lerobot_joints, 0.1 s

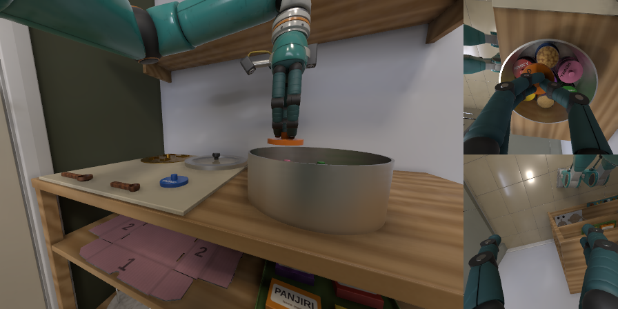R joints 128 128 -57 135 133 -111 -44, 247 -363 221, 0 0 -100, 0 100 0, 126, tips 0 -75 146, 12 74 147, -12 74 147. L joints 120 66 -68 111 -71 97 87, 451 131 125, -6 -1 -100, 97 23 -6, 0, tips 0 6 144, 12 -2 144, -12 -14 147. Torso joints 361. Base. Head 34 9. Camera 169 52 122, 82 56 -15, 57 -82 0
{"right_j1.pos": 128.0, "right_j2.pos": 128.2, "right_j3.pos": -57.0, "right_j4.pos": 135.2, "right_j5.pos": 133.3, "right_j6.pos": -111.1, "right_j7.pos": -44.3, "right_grip.pos": 100, "right_thumb_x.pos": 0.0, "right_thumb_y.pos": -74.9, "right_thumb_z.pos": 145.6, "right_index_x.pos": 11.5, "right_index_y.pos": 73.6, "right_index_z.pos": 146.7, "right_middle_x.pos": -11.5, "right_middle_y.pos": 73.6, "right_middle_z.pos": 146.7, "left_j1.pos": 120.5, "left_j2.pos": 65.7, "left_j3.pos": -68.3, "left_j4.pos": 110.5, "left_j5.pos": -71.0, "left_j6.pos": 97.2, "left_j7.pos": 87.4, "left_grip.pos": 0, "left_thumb_x.pos": 0.0, "left_thumb_y.pos": 6.4, "left_thumb_z.pos": 144.4, "left_index_x.pos": 11.5, "left_index_y.pos": -2.4, "left_index_z.pos": 144.4, "left_middle_x.pos": -11.5, "left_middle_y.pos": -13.7, "left_middle_z.pos": 146.7, "t1.pos": 361.2, "forward.pos": 0.0, "left.pos": 0.0, "turn_left.pos": 0.0, "pan.pos": 34.4, "tilt.pos": 8.6}

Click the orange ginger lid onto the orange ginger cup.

{"right_j1.pos": 128.1, "right_j2.pos": 128.2, "right_j3.pos": -56.8, "right_j4.pos": 135.1, "right_j5.pos": 133.5, "right_j6.pos": -111.2, "right_j7.pos": -44.3, "right_grip.pos": 100, "right_thumb_x.pos": 0.0, "right_thumb_y.pos": -74.9, "right_thumb_z.pos": 145.6, "right_index_x.pos": 11.5, "right_index_y.pos": 73.6, "right_index_z.pos": 146.8, "right_middle_x.pos": -11.5, "right_middle_y.pos": 73.6, "right_middle_z.pos": 146.8, "left_j1.pos": 123.4, "left_j2.pos": 57.0, "left_j3.pos": -70.7, "left_j4.pos": 102.8, "left_j5.pos": -72.3, "left_j6.pos": 96.5, "left_j7.pos": 88.4, "left_grip.pos": 0, "left_thumb_x.pos": 0.0, "left_thumb_y.pos": -3.6, "left_thumb_z.pos": 139.4, "left_index_x.pos": 11.5, "left_index_y.pos": 2.6, "left_index_z.pos": 142.4, "left_middle_x.pos": -11.5, "left_middle_y.pos": -2.7, "left_middle_z.pos": 142.7, "t1.pos": 360.2, "forward.pos": 0.1, "left.pos": -0.1, "turn_left.pos": 0.0, "pan.pos": 34.4, "tilt.pos": 8.6}
